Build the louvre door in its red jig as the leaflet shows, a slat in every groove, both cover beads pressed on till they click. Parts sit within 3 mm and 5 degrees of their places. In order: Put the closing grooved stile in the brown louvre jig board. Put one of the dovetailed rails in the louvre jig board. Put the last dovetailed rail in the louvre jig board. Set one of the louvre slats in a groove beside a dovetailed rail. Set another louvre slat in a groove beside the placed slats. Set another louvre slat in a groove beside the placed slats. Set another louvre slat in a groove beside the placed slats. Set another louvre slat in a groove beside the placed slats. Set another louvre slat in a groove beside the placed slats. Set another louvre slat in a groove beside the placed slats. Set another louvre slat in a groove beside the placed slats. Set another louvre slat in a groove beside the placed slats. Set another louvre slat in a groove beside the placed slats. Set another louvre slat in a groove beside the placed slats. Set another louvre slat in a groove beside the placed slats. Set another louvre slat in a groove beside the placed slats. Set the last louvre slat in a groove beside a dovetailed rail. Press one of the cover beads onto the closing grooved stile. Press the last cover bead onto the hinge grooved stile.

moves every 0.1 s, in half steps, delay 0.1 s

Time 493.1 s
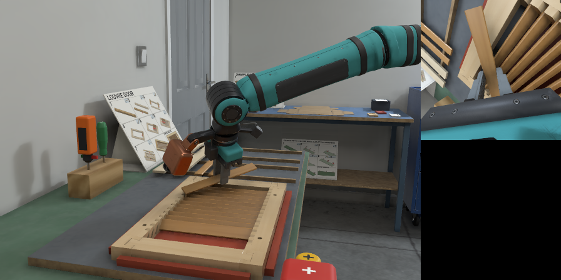C511 R502578504497589545545542421025

R480492371523546512500
R481494370523544512500
R480492370523544512500
R481494370523544513500
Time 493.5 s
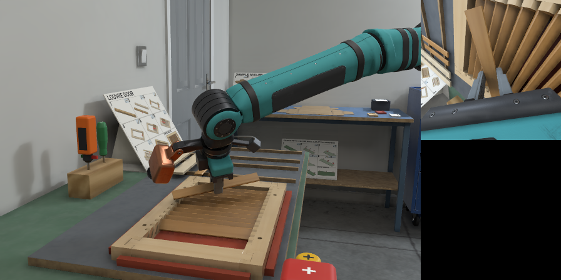C511 R499577484503583556522554419025

R481494371524546513500
R482498374523544511500
R482504382521542512500
R487518404518534508500
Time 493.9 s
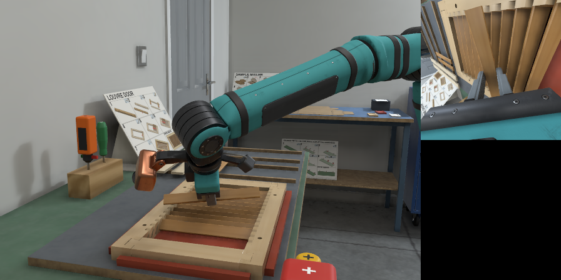C511 R495576465512576564499564424025

R491528428515526507500
R496524458
hold
R501504494
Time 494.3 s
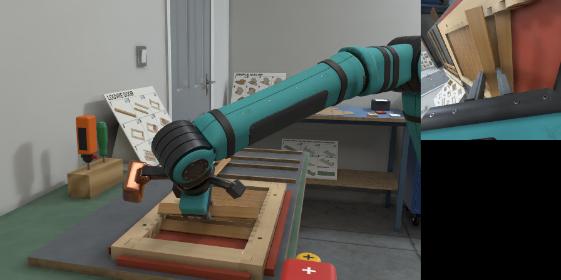C511 R493580451519571568484571431025

R502500500
hold
hold
hold
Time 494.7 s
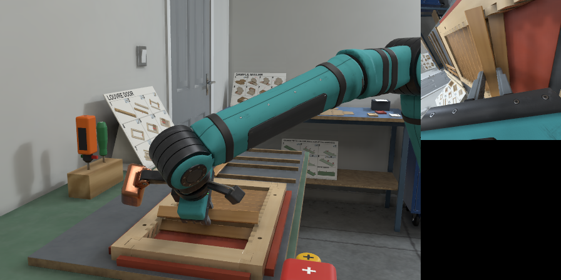C511 R493581450519571568484571431025

hold
R501498504
R501498506
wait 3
R502496501
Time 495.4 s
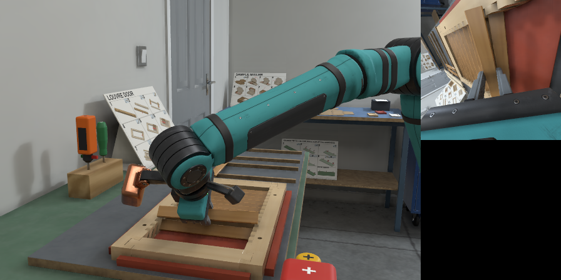C511 R493581451519571568484571431025

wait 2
R501500498498500500500
R501504494
R500506490
R500508490
R499504494
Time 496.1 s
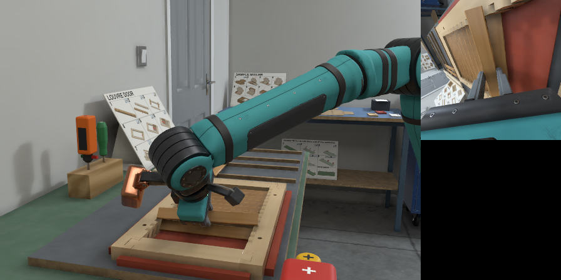C511 R493582450519571568484570431025

R498502499499502502500
R498502499499504502500
R497504497501506504500
R498508490501504504500
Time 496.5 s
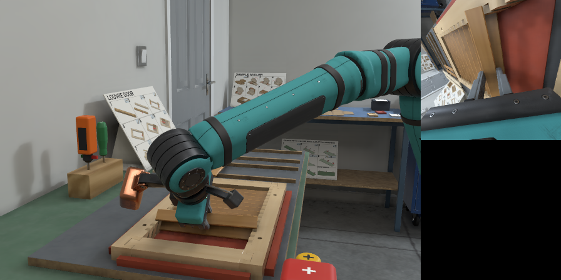C511 R492583449519572567482570431025

R499512488
R498512486
R499512488
R500508492
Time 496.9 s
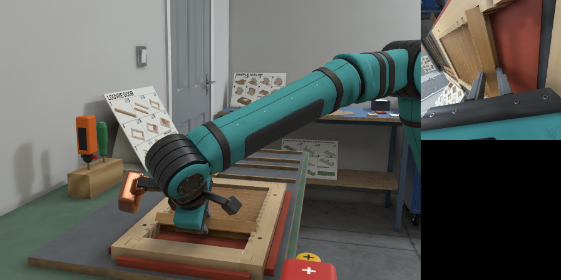C511 R492584447519571567480570431025

hold
hold
R502498499
hold
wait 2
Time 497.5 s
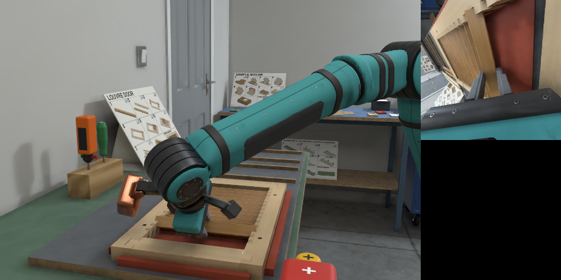C511 R491586446519571567480570431025

R502498501500500500510
R502498501500500500508
hold
hold
R502492499
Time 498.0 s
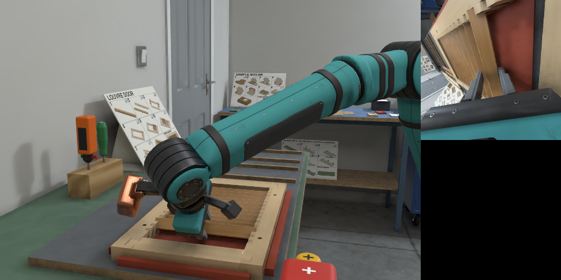C511 R491586446519571567481570431033

R499476490
R496456485498498501500
R496442509495490497500
R501438548488478495500
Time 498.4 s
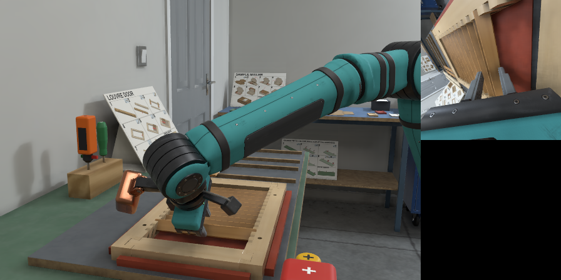C511 R491581444519572567482570431033

R506454594483468492500
R511472623479460490500
R514488638478456487500
R515496643477454488500
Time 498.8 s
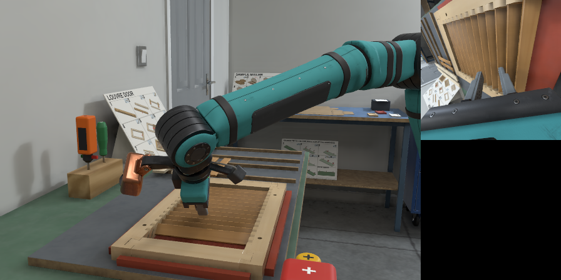C511 R491576457512576563496564424033

R516498644476454488500
R517500645477454488500
R516500646475454489500
R517500644476452489500
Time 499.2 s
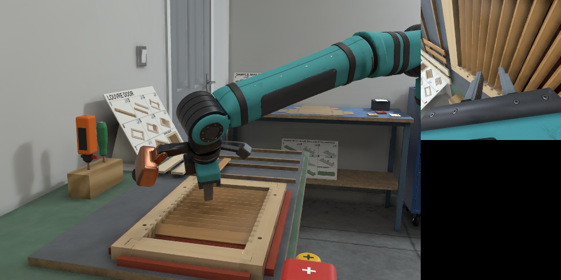C511 R493576479503583555519554418033

R517500646476452489500
R519498645477452488500
R518500645477454488500
R519500644477454488500
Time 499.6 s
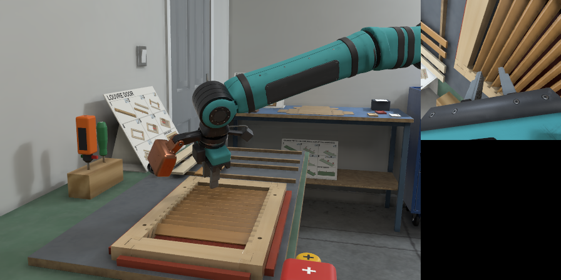C511 R496577500497590544543541420033

R520500644477454489500
R520498643476454489500
R520498643477454487500
R520498643478454489500
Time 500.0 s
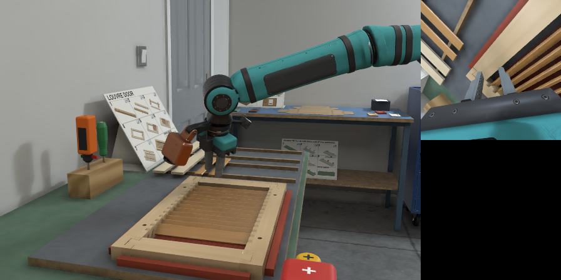C511 R498577522494595531564528428033

R520498644479454488500
R520498642478454488500
R521498644477454488500
R521500643476454488500
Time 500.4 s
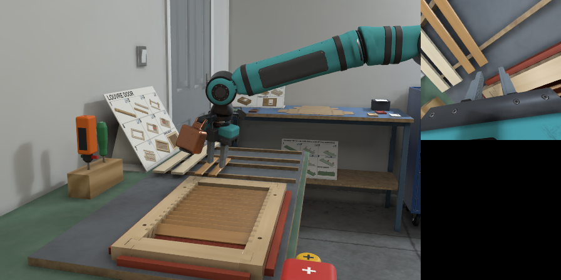C511 R501577544494598518581515443033

R521504639478454488500
R520508631480456489500
R519518609484464490500
R516526582488474492500
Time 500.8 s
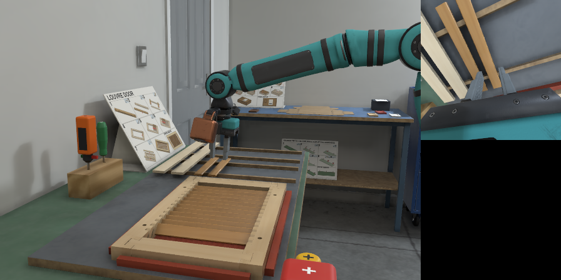C511 R504579567498600504594503465033

R510524550492484495500
hold
hold
hold
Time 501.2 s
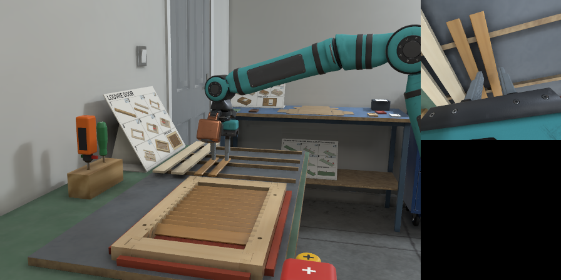C511 R505582573500600500596500472033

hold
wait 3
R502496493
hold
hold
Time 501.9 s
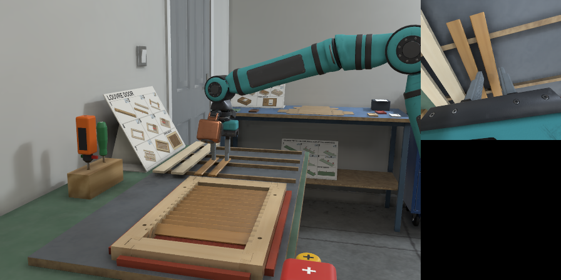C511 R505582573500600500596500472033

hold
hold
R501512498
R502526499502500499500
R500536500
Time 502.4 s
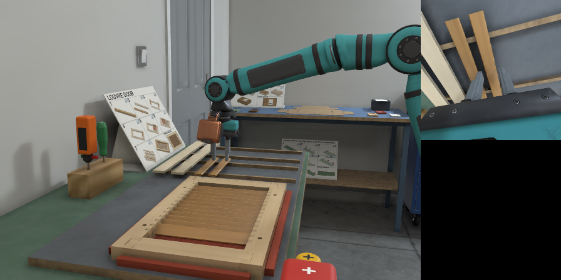C511 R505583573500600500596500472033

R500536500
R501524498
hold
R501504498
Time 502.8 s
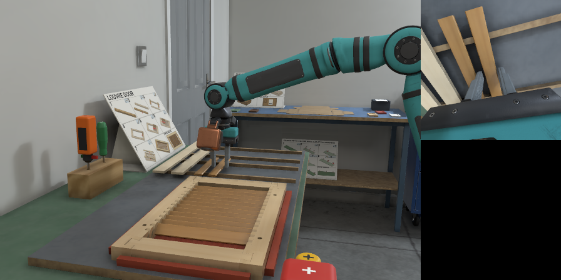C511 R505588573500600500596500472033

hold
hold
hold
R502496499500500500467
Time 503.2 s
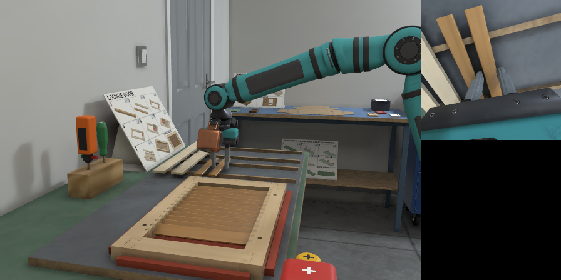C511 R505589573500600500596500472033

hold
hold
hold
R501494498
R501474496
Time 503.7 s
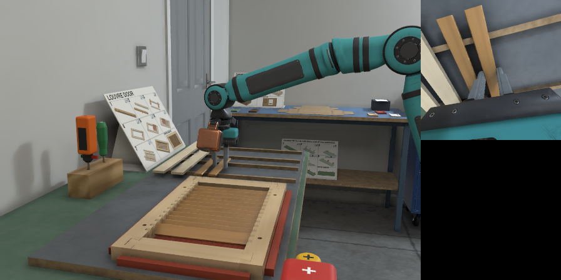C511 R505588573500600500596500472025

R500452487502502501500
R496442457507512504500
R491446421513524509500
R487460389520536511500
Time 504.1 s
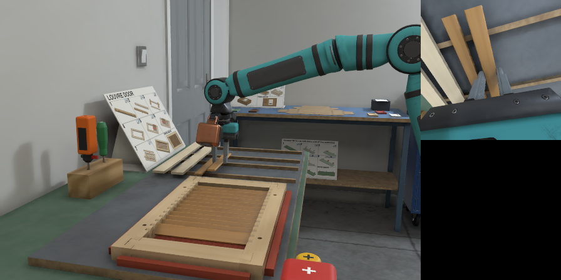C511 R505583570500600502595501469025

R485476370522540514500
R485488364522544513500
R485492362522544514500
R483494362523544513500
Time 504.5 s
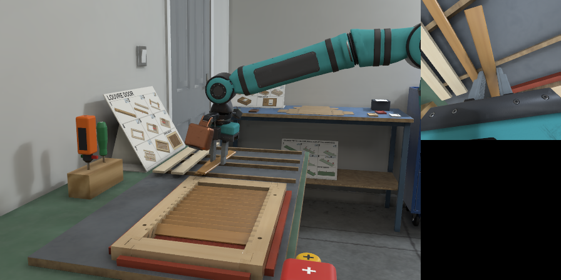C511 R502579552496599514586511450025

R484492362524544513500
R484494360523544513500
R486492360524544515500
R486492361523544515500
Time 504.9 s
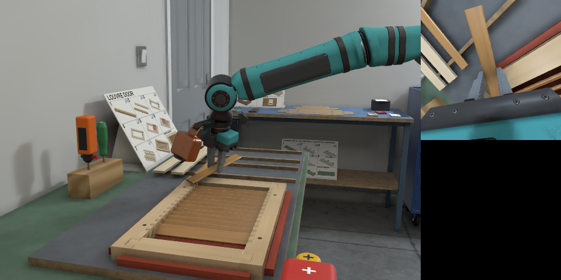C511 R499579531494596528571523434025

R486494361522544515500
R487494362523546513500
R488494362523546514500
R488494362525546513500
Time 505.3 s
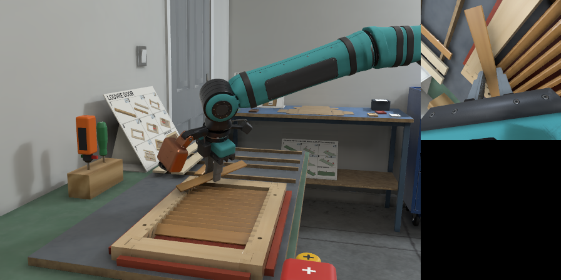C511 R497578510496591541552537423025

R488494361525544514500
R489492362524544514500
R490492361523544512500
R489492361523546512500
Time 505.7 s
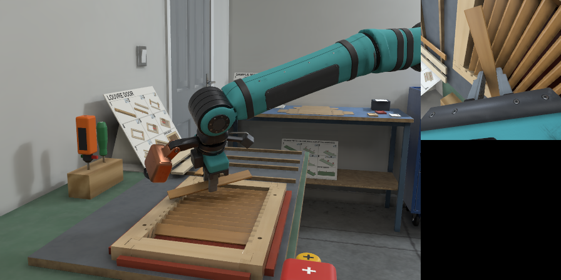C511 R495577489500585552530550419025

R490494361523546512500
R490494360523546513500
R490494361524544513500
R492498366523544511500
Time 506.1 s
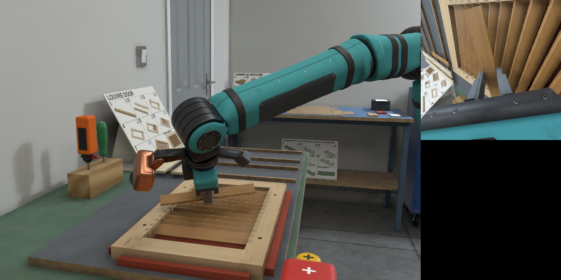C511 R493577465510578562504562422025

R492504373521540511500
R495518396518534508500
R496526424515524507500
R500524456508516503500
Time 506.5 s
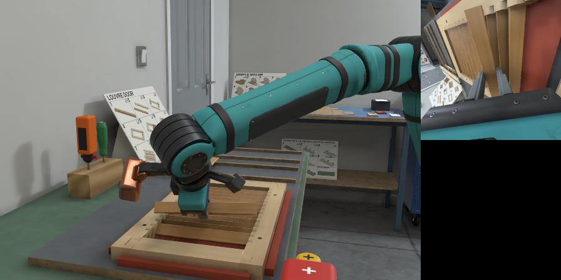C511 R492578449517572567488569429025

R500514480
hold
hold
hold
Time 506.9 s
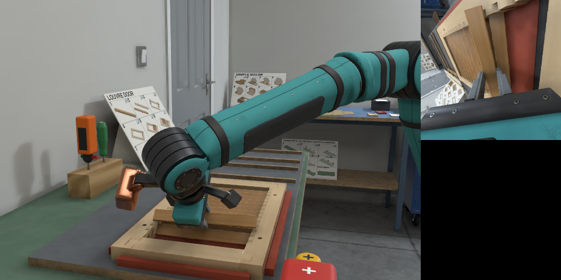C511 R491581445520571568484571431025

hold
hold
R503498503
R503498505
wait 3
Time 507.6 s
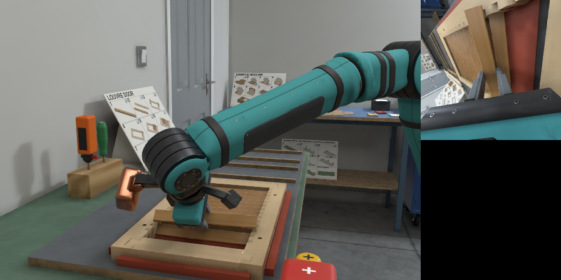C511 R492581445520571568484571431025

hold
R499500496
R498504492499500502500
R497508488
R498508490
R497504495
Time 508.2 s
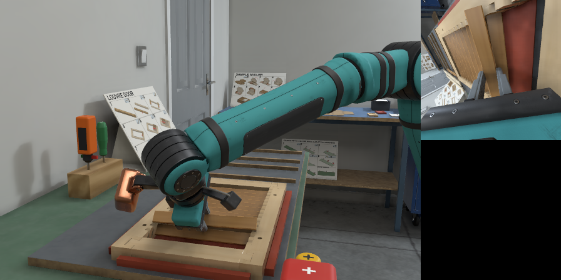C511 R491582444520571568483571431025

R495502497
R496502499500502502500
R497504497501504504500
R498506492
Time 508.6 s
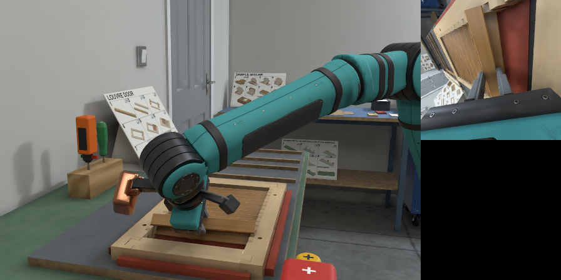C511 R490583443520571568482570431025

R498512486501504504500
R498514486
R498512486
hold
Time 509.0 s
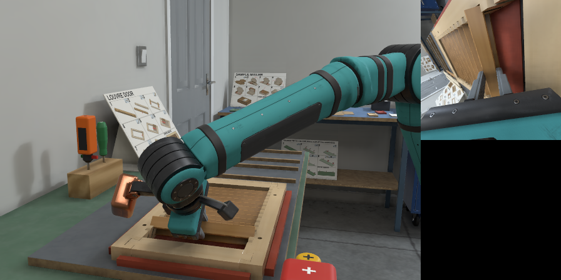C511 R490584442520571568480571432025

hold
hold
hold
R502498501500500500510
R502498501500500500508
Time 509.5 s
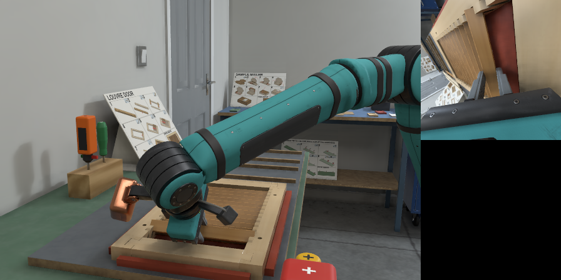C511 R490586440520571568480571432025

hold
hold
R500494500
R497476490
R494456485498498501500
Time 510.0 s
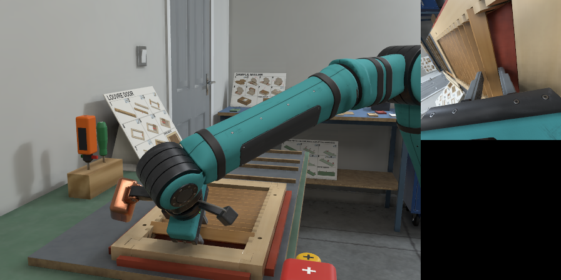C511 R490586440520571568480571432033

R495440512493488498500
R497440553488476493500
R501454599483466490500
R503472631479460488500
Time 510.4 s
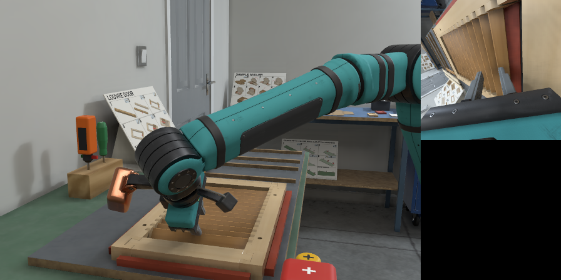C511 R488578443517573566486568428033

R505490647478456487500
R505496654477454488500
R505498654476452488500
R507498655475452488500
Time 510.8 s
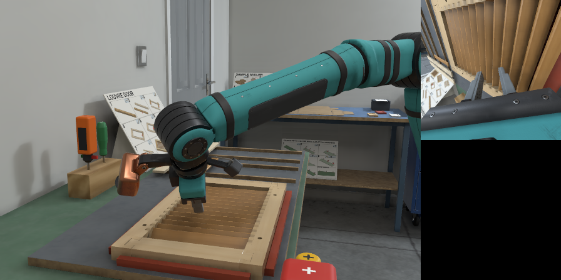C511 R489576461509579561505561421033

R508500655475454488500
R507500655476454489500
R507500654476454489500
R508500654476454489500
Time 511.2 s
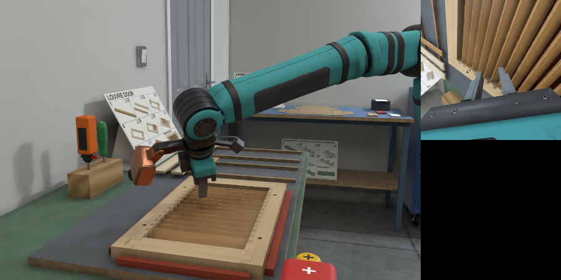C511 R489577487500586550531548418033

R510498653476454490500
R510500653476454490500
R510498654477452489500
R509498653476452489500
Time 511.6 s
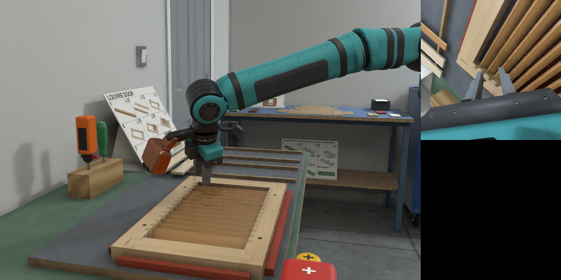C511 R490577510495592538553535423033

R510500653477452488500
R512500652476454488500
R511500653476454488500
R512498652478454488500
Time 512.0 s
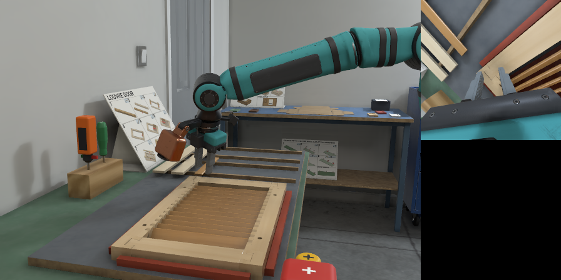C511 R491578530493596526571523434033

R511498652477454488500
R514498651478454487500
R513502649478454488500
R512508640480456488500
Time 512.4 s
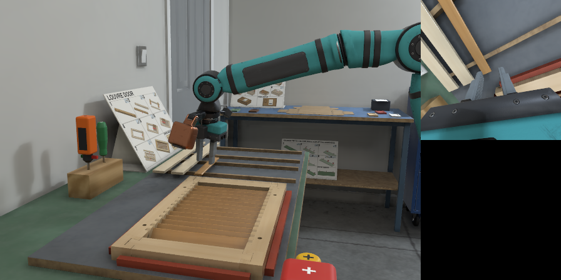C511 R493578553495599512586510451033

R511518617482464491500
R509526588486474493500
R506524553492484495500
hold
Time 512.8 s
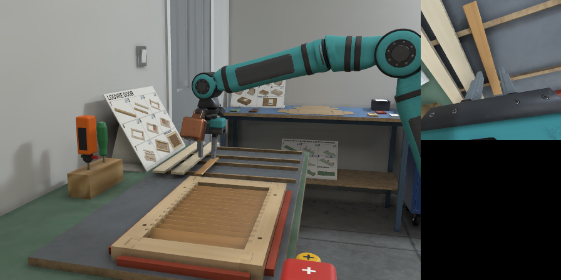C511 R494580573499600501595501469033

hold
hold
hold
hold
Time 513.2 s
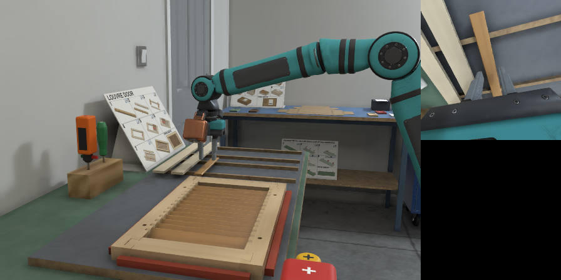C511 R495582576500600499596499472033

hold
hold
R501496496
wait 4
R501510498
R501524498502500501500
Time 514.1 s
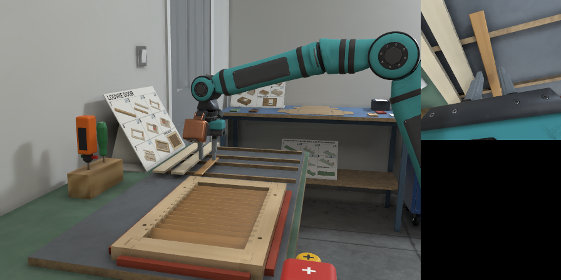C511 R495582576500600499596499472033

R501534498
R501536498
R501524498
hold
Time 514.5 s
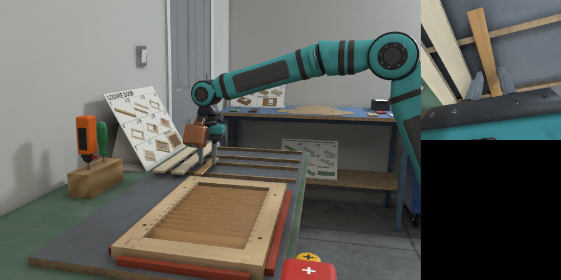C511 R495587576500600500596500472033

R501504498
hold
hold
hold
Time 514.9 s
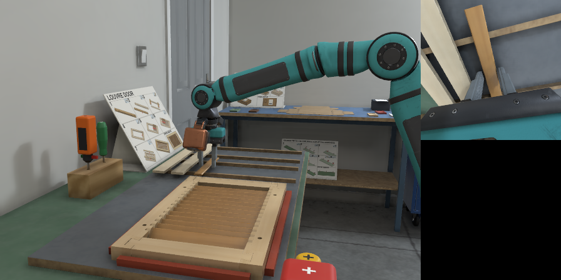C511 R494589576500600500596500472033

R501496498500500500467
hold
hold
hold
